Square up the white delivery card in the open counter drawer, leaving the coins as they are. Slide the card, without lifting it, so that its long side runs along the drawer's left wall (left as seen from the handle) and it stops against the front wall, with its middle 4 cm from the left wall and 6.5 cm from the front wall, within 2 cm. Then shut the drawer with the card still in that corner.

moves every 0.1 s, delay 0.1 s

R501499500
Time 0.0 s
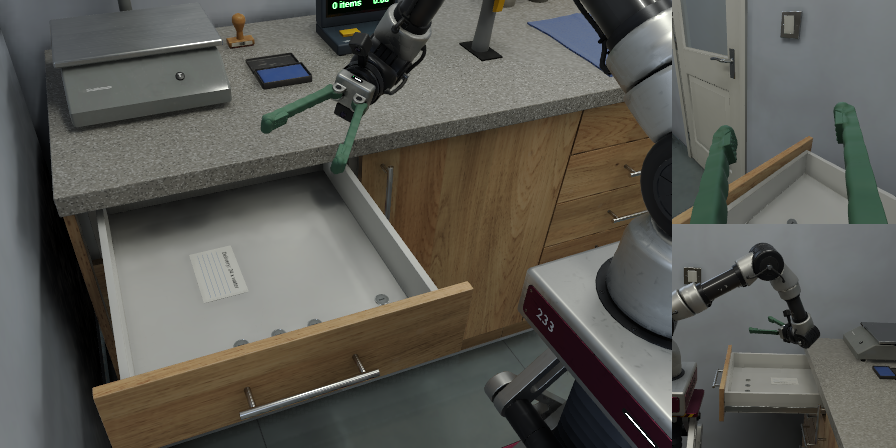C539 R489611427452507412415471544096e564536458

R500502501500501499500
R497506503501502498491
R493514506502505496500
R488522510503508493491
R484529512503510491500
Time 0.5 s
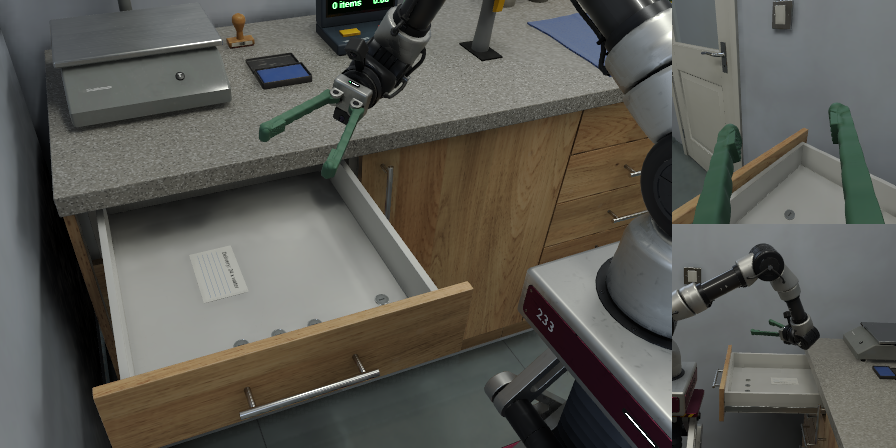C539 R486615429448511415416475548083e563537458

R481534514504512489491
R479537516505513488500
R479538516505514488490
R479538516505514488500
R479538516505514487491
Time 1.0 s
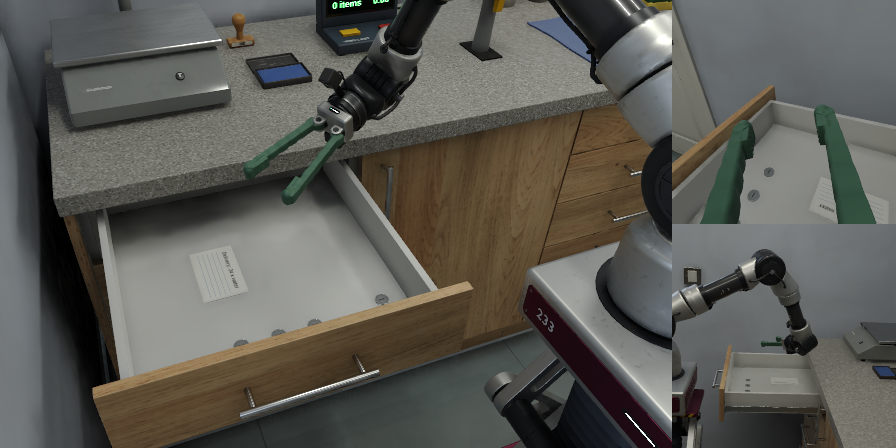C539 R476633436436527428423486563061e558541457

R479538516505514487500
R479538515506514487491
R480538516506514488500
R480537516505514488491
R480538516505514487500
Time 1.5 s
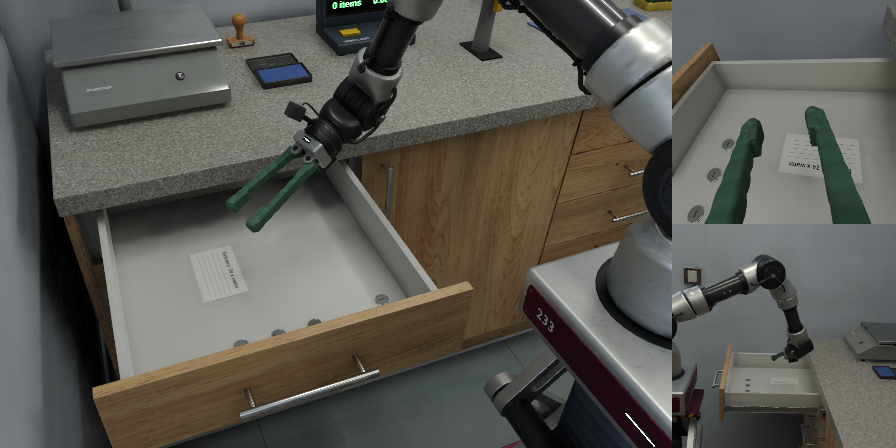C539 R463656445429550450441497580038e549546454

R480538516506514487491
R481535515506513489500
R483531513505512490500
R488523510503510492500
R493515507502507495500
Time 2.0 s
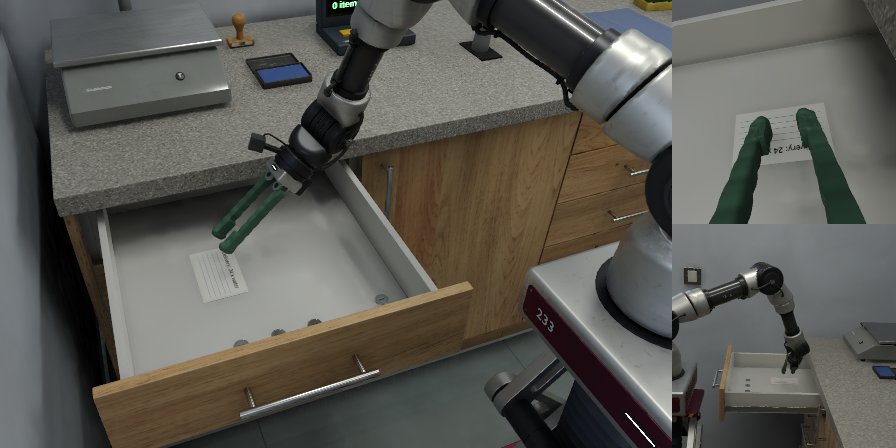C539 R454673452432567469458500591026e538554449

R497507504502503497500
hold
hold
hold
hold
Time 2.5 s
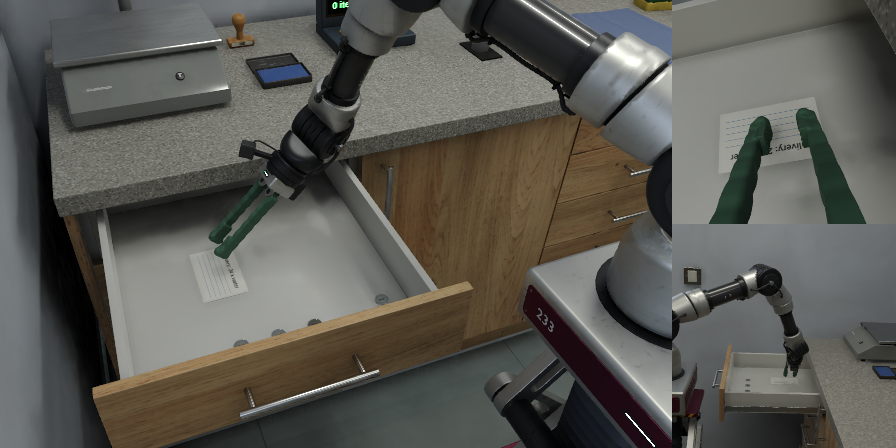C539 R451678454434571474464500593026e535556447

hold
R502499500
hold
hold
hold
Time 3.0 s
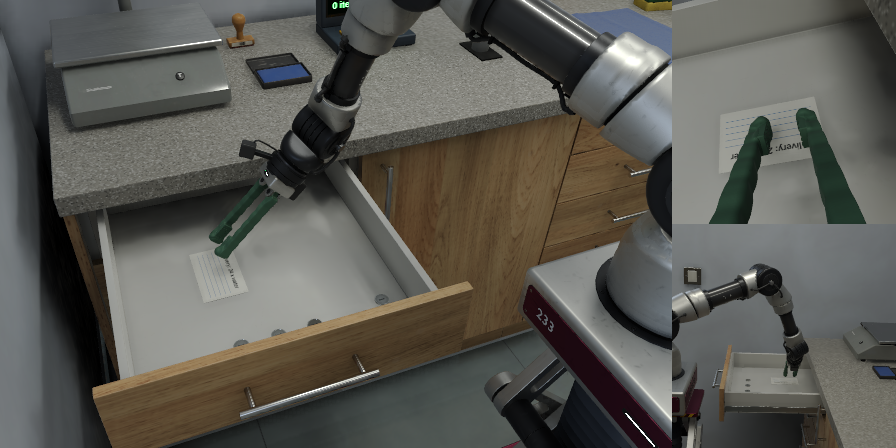C539 R452678454434571474464500593026e535555447

R500503501
R499506502
R497511503
R495513504
R496512503
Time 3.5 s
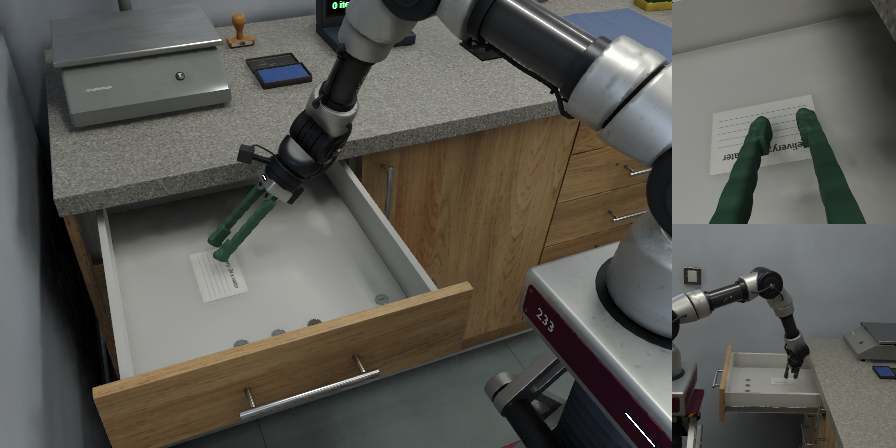C539 R450680455434571474464500593026e534558447

R499508502
R501505501
R501504501
R501503500
hold
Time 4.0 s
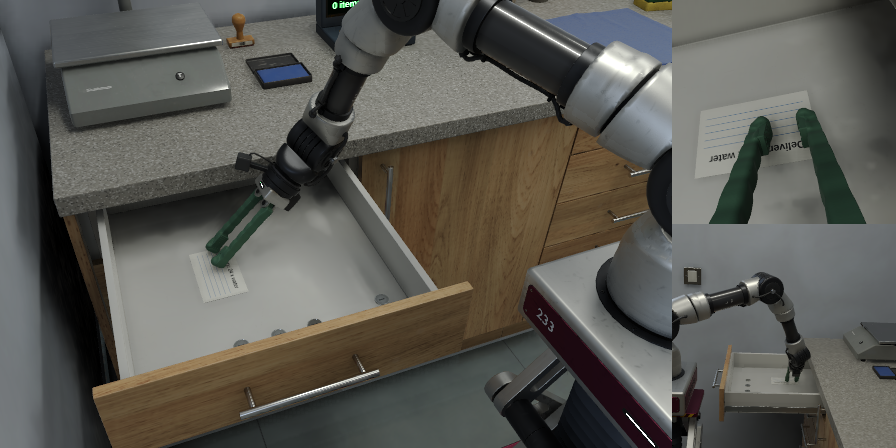C539 R449685456434571474463500593026e533563448

R502502500500501500500
hold
hold
R501502497
R500501492
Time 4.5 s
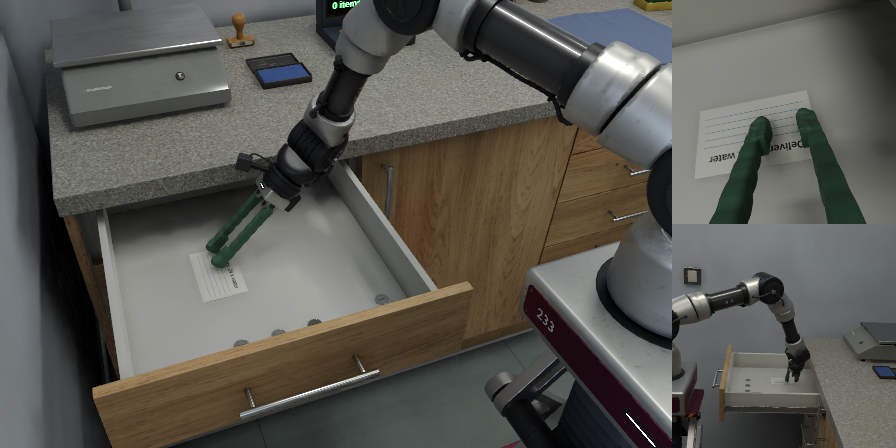C539 R449685456434571475464500593026e533563448

R499501483
R498502476
R497502469
R496502464
R495502462
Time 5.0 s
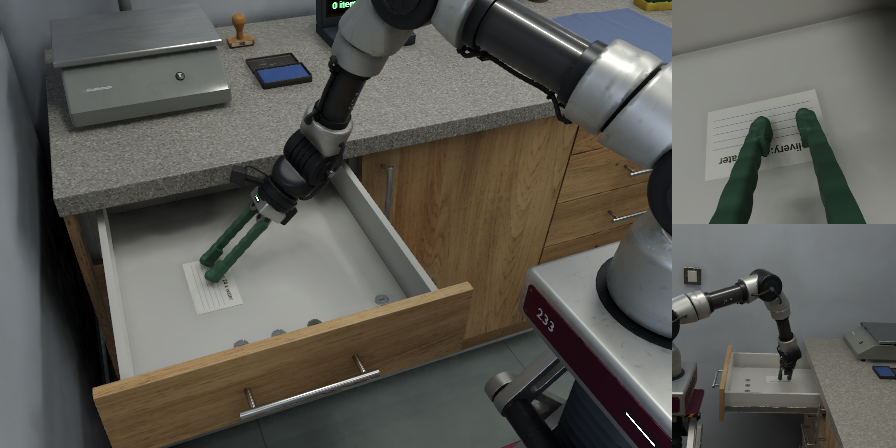C539 R447685445434570475465500593025e532561446

R494502459
R495502460
R495502460
R494502460
R495502460
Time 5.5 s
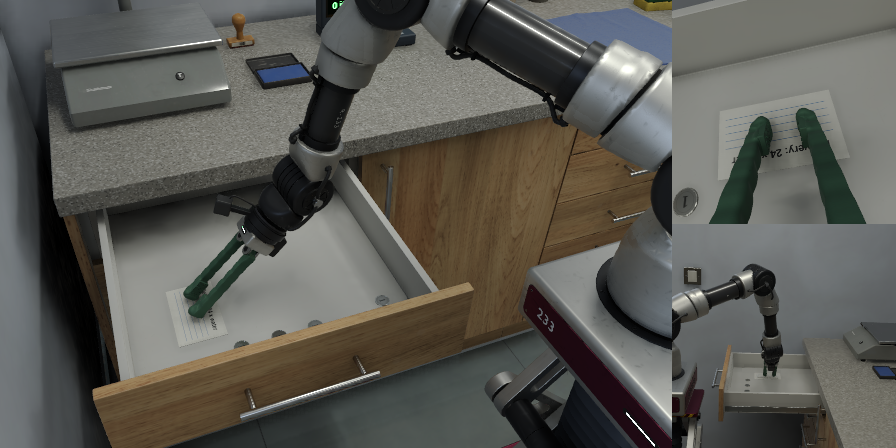C539 R444685425434571475464500593025e526558438

R494502460
R495502460
R495502461
R494502462
R495502466
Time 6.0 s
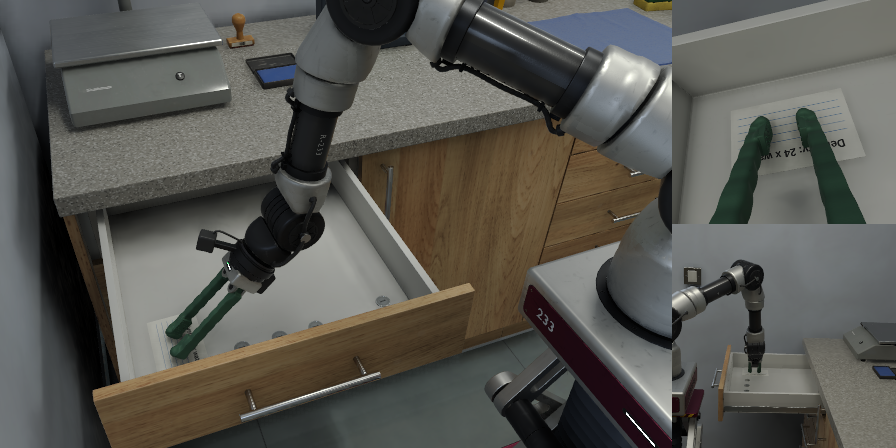C539 R441685404434571475464500593025e518555423

R497502472
R500502478
R503502482
R504502484
R505502486
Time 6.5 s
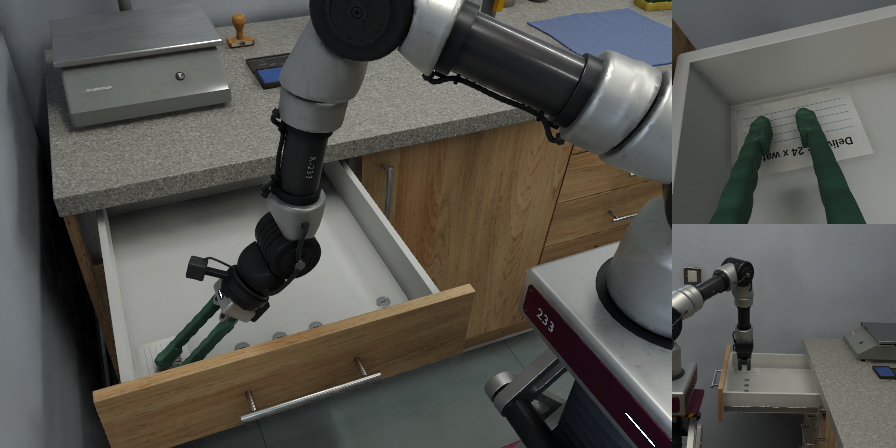C539 R440685392434571475464500593025e514554411

R505502488
R504502492
R503502495
hold
hold
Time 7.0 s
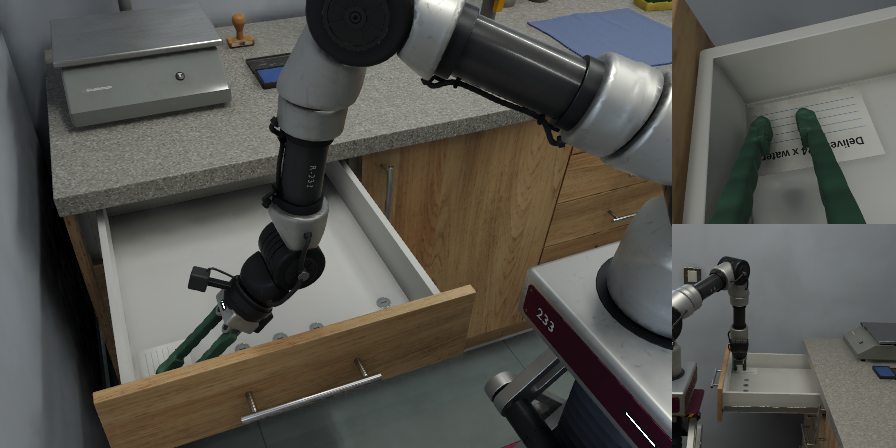C539 R442685387434571475464500593025e513553407

hold
R501496501
R502489501
R501476502500503500500e503489494
R502465501500507501493e506478487
R503456500500510501500e509470478
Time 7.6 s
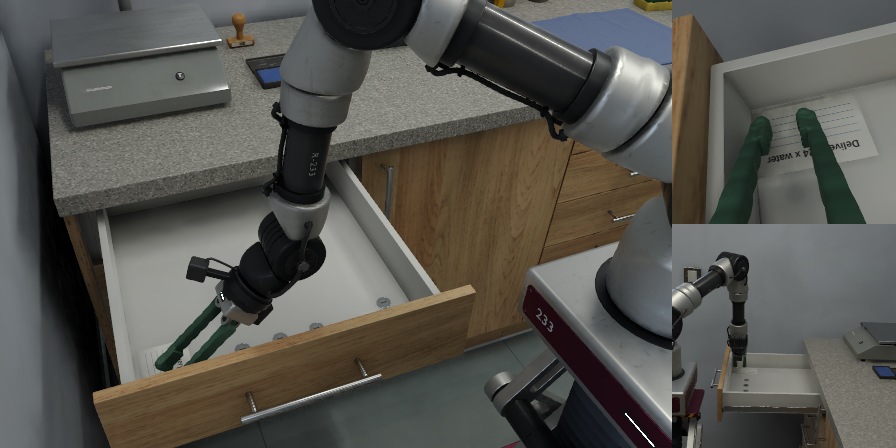C539 R442678387433571477467500595026e515549406

R504451499500511500488e511465464
R507451494500513500500e512464443
R510456487500515500496e513470428
R511471482500513500500e509486421
R511486481500511500500e505502415
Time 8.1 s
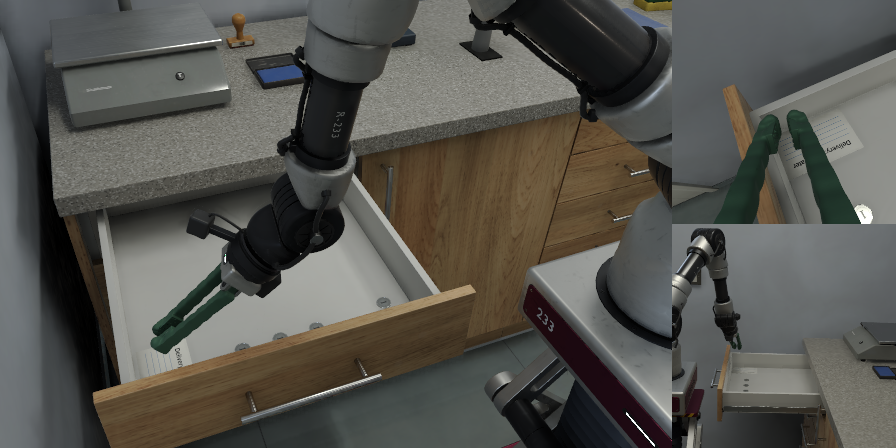C539 R446655383429570492490501599007e524527385

R510493481501509500500e505513413
R510494479501509501493e510519412
R512497477501510501500e515528410
R513501475501510501500e521536410
R513502474502510501500e526540416
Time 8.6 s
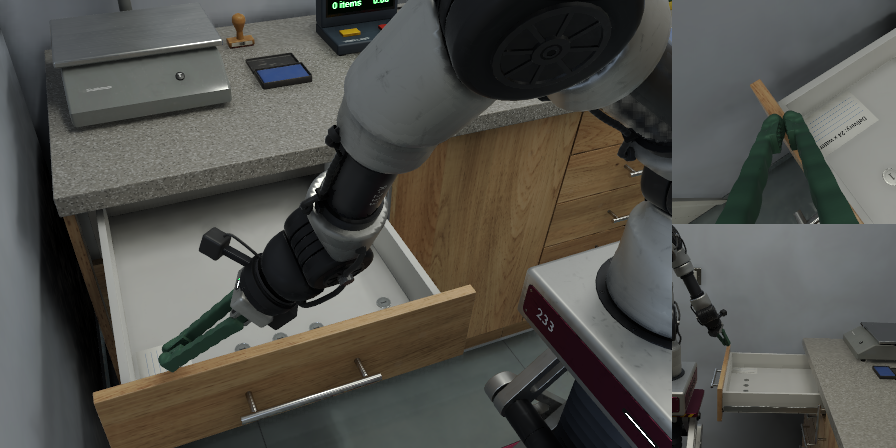C539 R451652372429570504507501600000e532528343

R513512476502511501500e526551422
R511528481501512501500e523571426
R508543488501512501500e516584439
R503548497501510501500e507583460
R500545506500507501500e498572479
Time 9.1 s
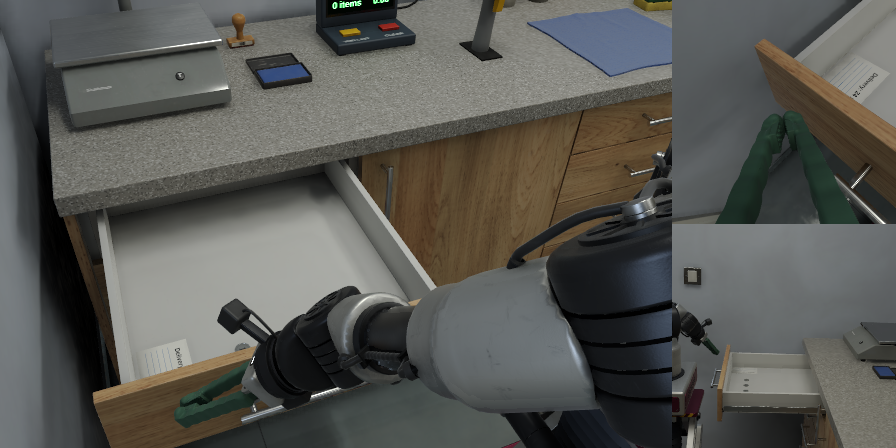C539 R456666362431570519526500596000e547555305

R499536510500505500500e493556492
R499524510500503500500e491540500
R499513510e490525504
R499506509500501500500
hold
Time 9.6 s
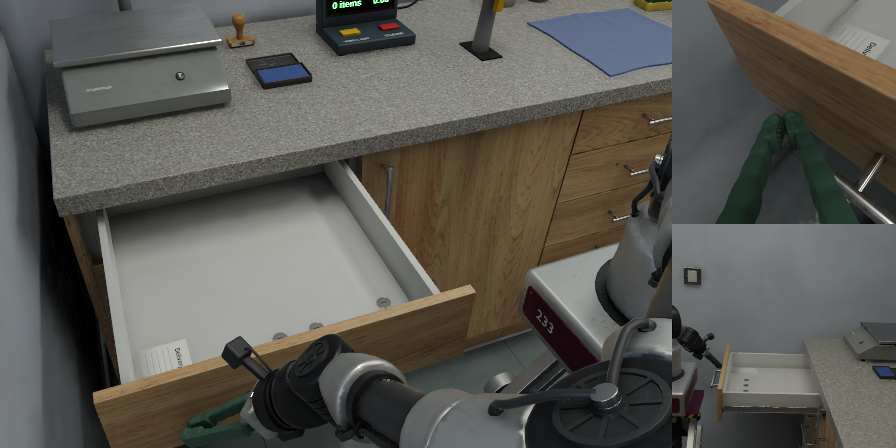C539 R455680367432570524533500594000e548581298

hold
hold
R500500504e493508504
R499500509e491512505
R497500515e489514507
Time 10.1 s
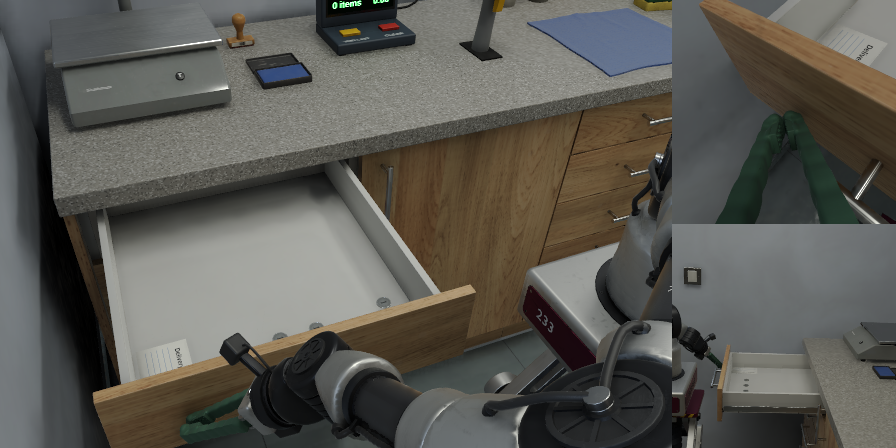C539 R454680368432570524533500594000e547582298

R495500520500501501500e486519509
R491501531501503501500e483524512
R487498537501504501500e480527516
R485500546501504501500
R483498550501504502500
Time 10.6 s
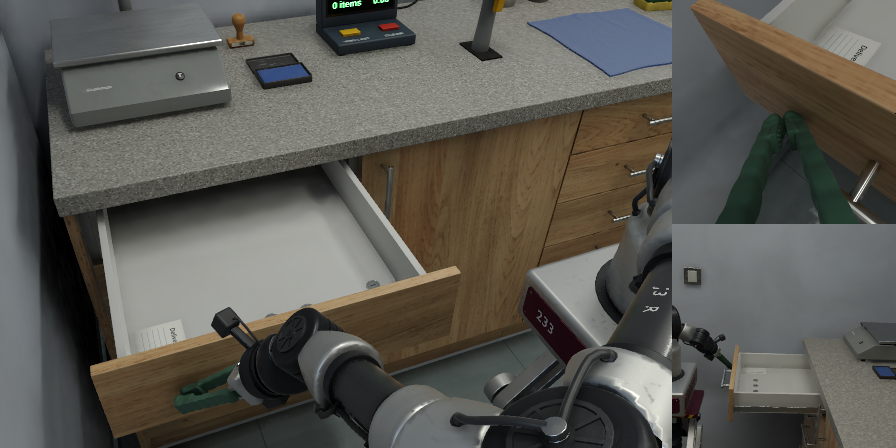C539 R449681381433569527537499593000e543592301

R482499555501505503500
R482498556501506502500e466512536
R483498556501506502500e467510539
R483499556501505502500e469508540
R483499556501505502500e470507543
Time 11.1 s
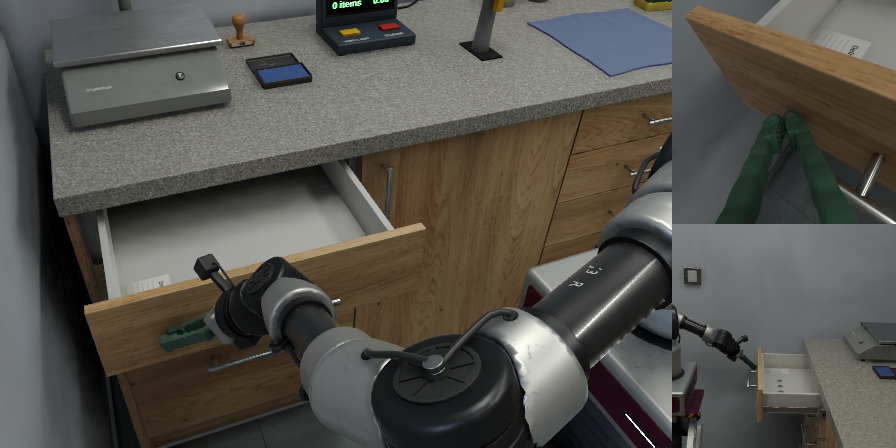C539 R439680408433566533545500589000e527598317

R483499556501505502500e472507545
R483498555501506502500e475507545
R483498556502506502500
R483498555502505502500
R483498555501505502500
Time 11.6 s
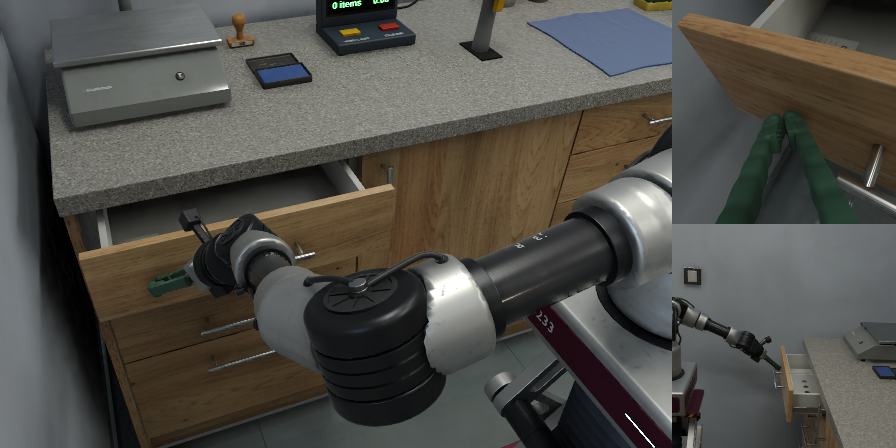C539 R428680436435564541553499585000e513601338

R484499553501505502500e484504551
R486499549501505502500e487506549
R488499541e491504544
R491499535500502501500e493504540
R493499527
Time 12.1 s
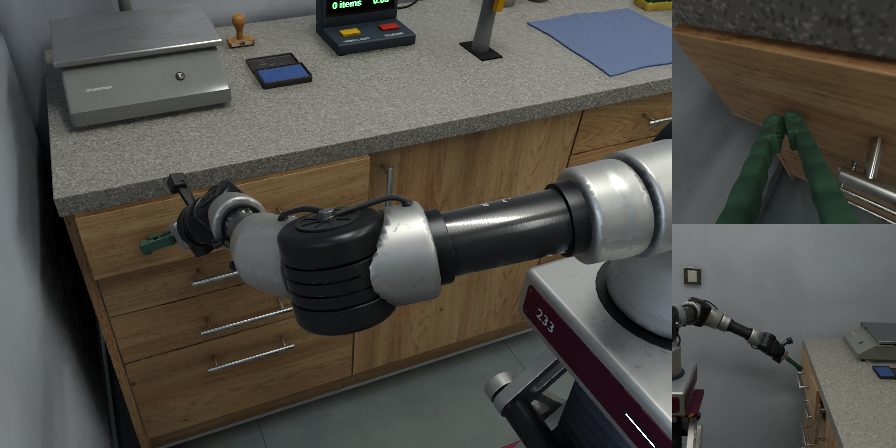C539 R419680461437562546559500581000e506601362

R496499520
R498499513
R499499510
R500500507
R500500506
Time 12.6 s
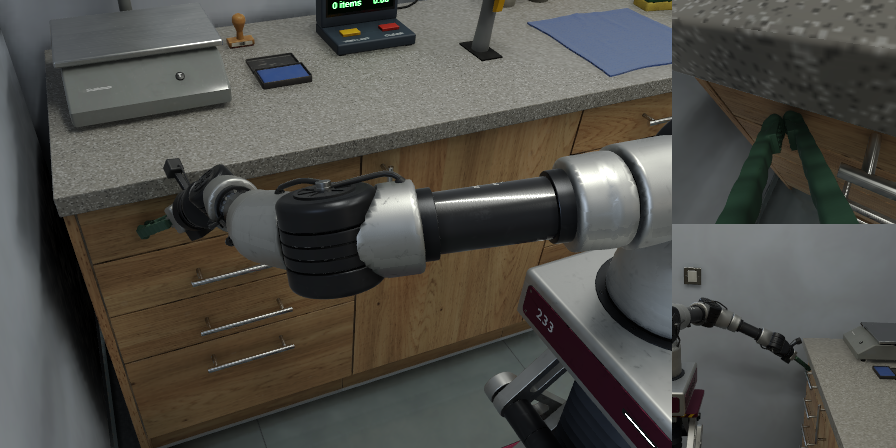C539 R416680470437562547559500580000e504601373

hold
hold
R505499500
R509496493500500500510
R516492481500500500507
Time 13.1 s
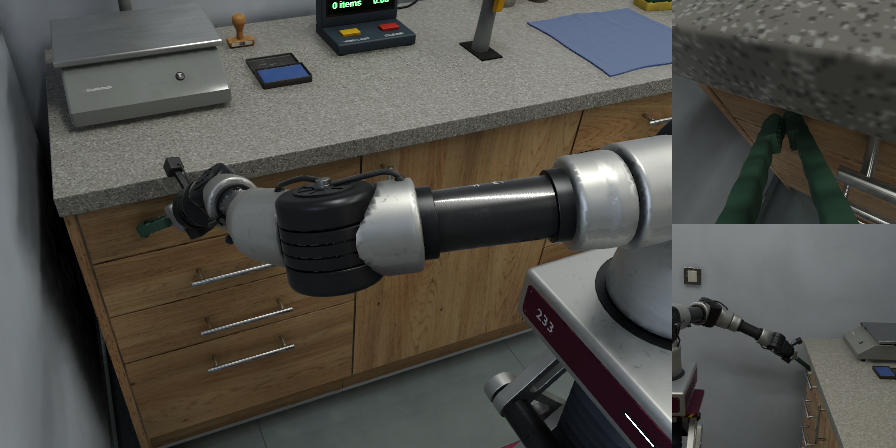C539 R416680470437561547560500580000e504601373

R522487469500500500540e505496462
R528481464
R532477464500500499540
R531476467500500499540
R527479472500500499540
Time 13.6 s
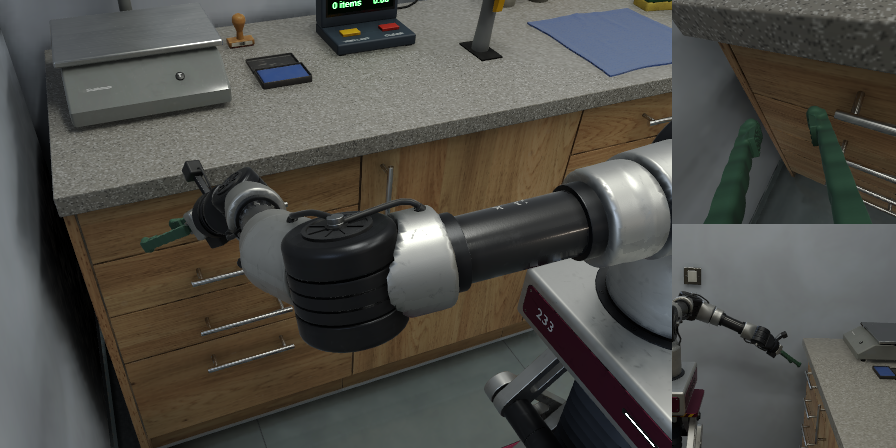C539 R429670453436561547559500581052e507595352

R519485480500500499534e508490478
R512490488
R507495495
R504500499
hold
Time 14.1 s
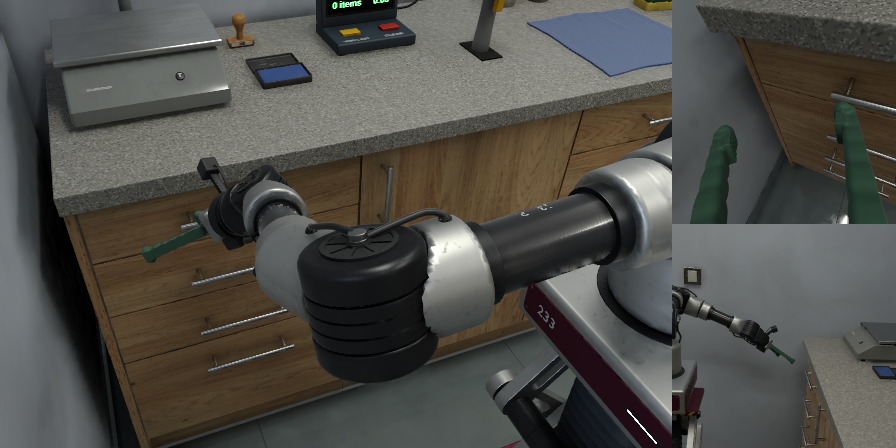C539 R436664445436561547559499581096e512590340

hold
hold
hold
R502500501
hold
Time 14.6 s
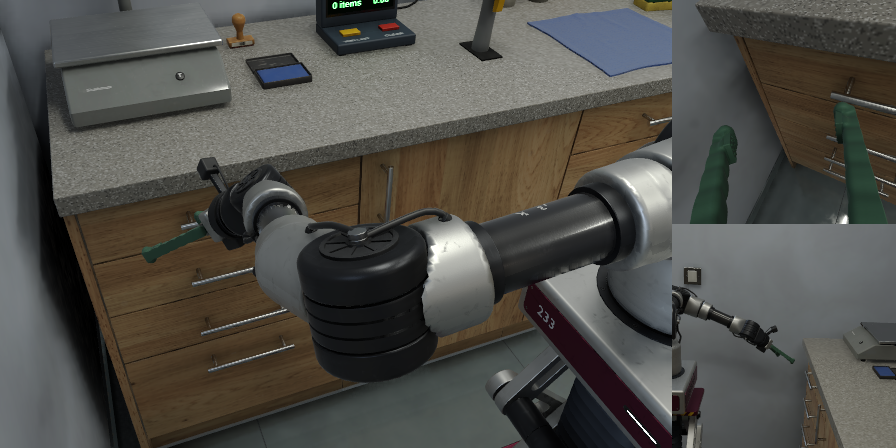C539 R436664445437561547559499581096e512589340

hold
R502500501
hold
hold
hold
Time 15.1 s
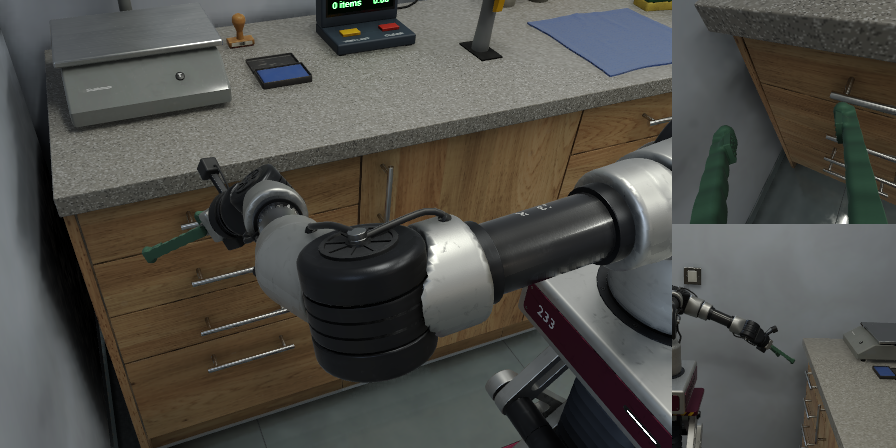C539 R436664445437561547559499581096e512590340

hold
hold
hold
hold
hold
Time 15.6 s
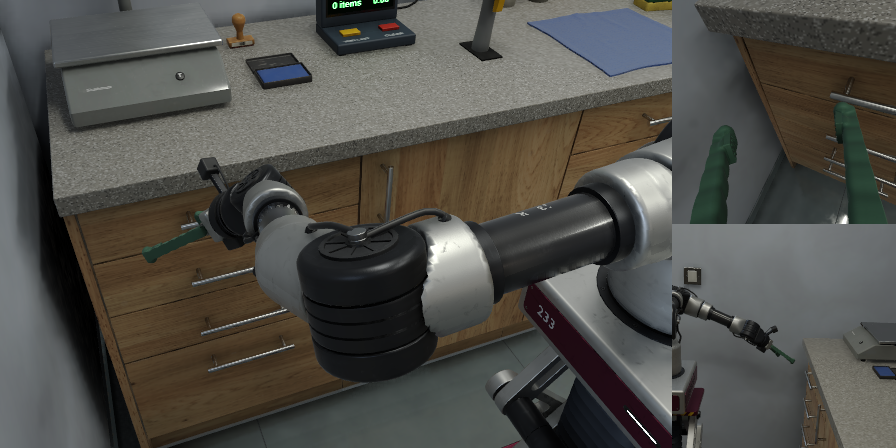C539 R436664445437561547559499581096e512590340

hold
hold
hold
hold
hold
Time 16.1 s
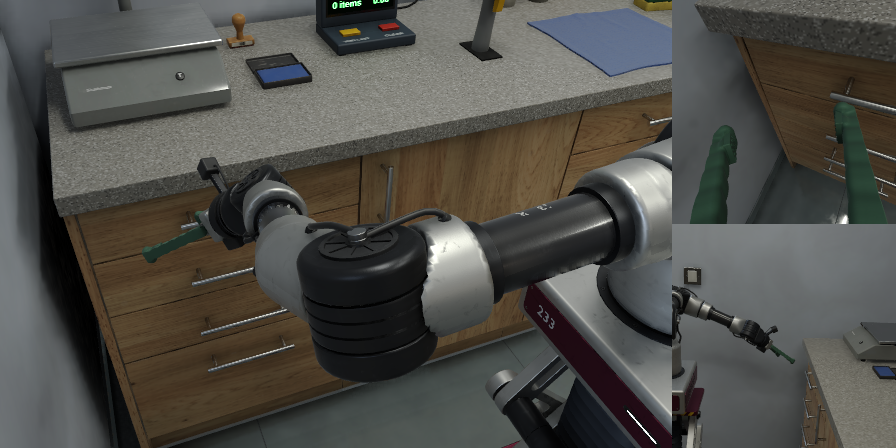C539 R436664445437561547559499581096e512590340

done
